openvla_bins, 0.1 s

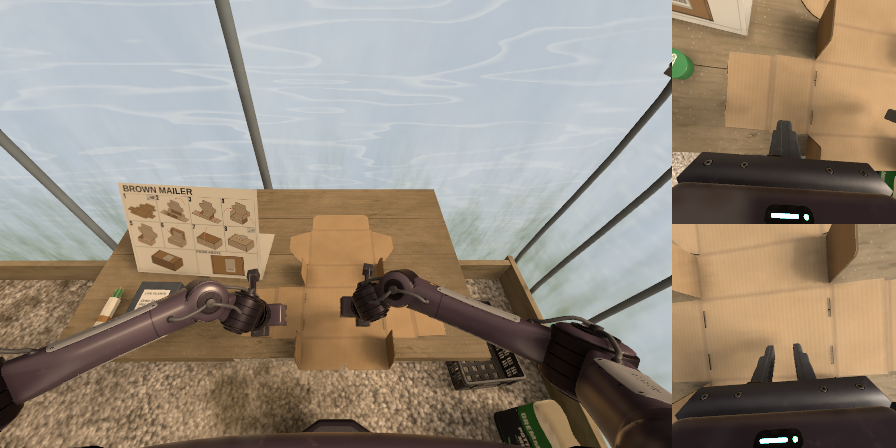R 60 247 778, -7 39 92, 100 4 6, 26. L -166 252 732, 9 38 92, 99 -7 -7, 0. Base. Head 0 49. Camera 1624, 0 -65 -76

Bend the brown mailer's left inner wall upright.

127 126 136 128 132 125 153 110 128 137 128 126 130 0 128 128 128 128 128
